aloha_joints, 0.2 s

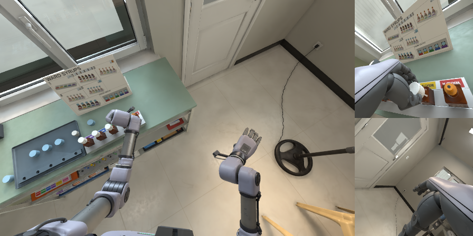R joints -26 7 135 139 58 -140, 390 -304 244, 37 -38 -85, 75 -42 51, 96, tips 15 -12 123, 26 105 124, 5 106 125, -16 106 122, -40 102 103. L joints 6 3 86 -31 -77 67, 472 382 132, -1 0 -100, -43 -90 0, 26, tips 16 -26 124, 22 -67 125, 5 -67 125, -11 -40 62, -27 -37 56. Torso joints 609. Base. Camera 216 6 916, 36 4 -93, 10 -99 0
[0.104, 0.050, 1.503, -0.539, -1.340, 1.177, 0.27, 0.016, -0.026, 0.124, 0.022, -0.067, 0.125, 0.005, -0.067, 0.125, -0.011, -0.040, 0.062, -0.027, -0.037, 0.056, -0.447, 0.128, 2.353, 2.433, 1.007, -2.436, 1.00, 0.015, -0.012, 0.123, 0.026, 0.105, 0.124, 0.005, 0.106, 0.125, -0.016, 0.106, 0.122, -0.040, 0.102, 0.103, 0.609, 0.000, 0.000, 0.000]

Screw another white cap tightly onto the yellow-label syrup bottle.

[-0.004, 0.145, 1.646, -0.271, -1.134, 0.734, 0.12, 0.017, -0.047, 0.118, 0.021, -0.055, 0.123, 0.005, -0.058, 0.122, -0.011, -0.040, 0.059, -0.027, -0.037, 0.054, -0.447, 0.126, 2.353, 2.431, 1.006, -2.436, 1.00, 0.015, -0.012, 0.123, 0.026, 0.105, 0.124, 0.005, 0.106, 0.125, -0.016, 0.106, 0.122, -0.040, 0.102, 0.103, 0.609, 0.000, 0.000, 0.000]
